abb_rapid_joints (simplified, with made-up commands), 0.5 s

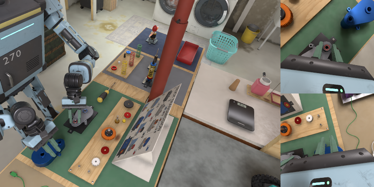R joints 87 59 -87 120 -130 73 70, 491 -276 119, 51 -2 -86, -6 -100 -1, 16. L joints 58 12 -66 102 -140 76 16, 433 -76 48, 28 -44 -85, -85 -53 0, 29. Torso joints 498. Base. Camera 841 -521 884, -17 68 -71, 91 39 16
T_ROB_R: MoveAbsJ [87.2,59.4,-86.7,119.8,-129.9,72.8,69.6], v10, fine, tool0;
T_ROB_R: g_MoveTo 16.0;
T_ROB_L: MoveAbsJ [58.4,12.5,-66.3,101.6,-140.0,76.3,15.6], v10, fine, tool0;
T_ROB_L: g_MoveTo 29.4;
Set_torso [497.7];
Set_base [0.0,0.0,0.0];

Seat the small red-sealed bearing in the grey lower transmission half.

T_ROB_L: MoveAbsJ [59.2,12.3,-65.9,102.2,-139.4,77.4,15.9], v20, fine, tool0;
T_ROB_L: g_MoveTo 12.4;
Set_base [0.2,0.2,0.0];
